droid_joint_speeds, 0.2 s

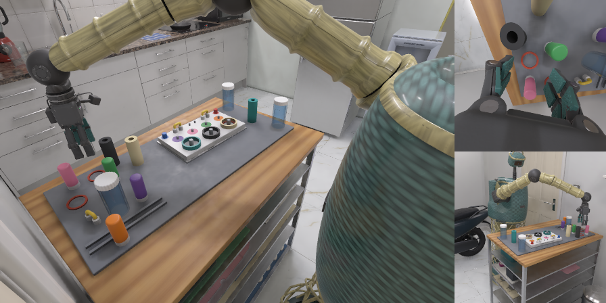R joints 122 -7 41 64 -33 -68 -15, 866 163 134, 0 0 -100, -85 52 0, 70. Torso joints 589. Base. Camera 168 403 546, 47 -65 -60, -82 -57 -2

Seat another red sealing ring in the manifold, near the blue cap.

[-0.15, -0.08, -0.09, -0.01, -0.03, 0.18, 0.04, 0.38, 0.000, 0.000, 0.000, 0.00]
